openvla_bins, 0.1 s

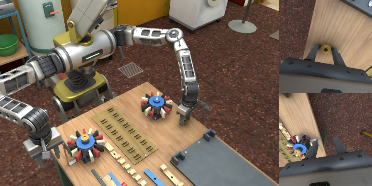R -321 236 957, -2 74 67, -78 40 -47, 50. L 226 137 1343, -2 74 67, -67 48 -56, 46. Base. Camera 1010, 2 -74 -67

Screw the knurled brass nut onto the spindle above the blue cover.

128 128 128 128 128 128 117 128 128 128 128 128 128 54 128 128 128
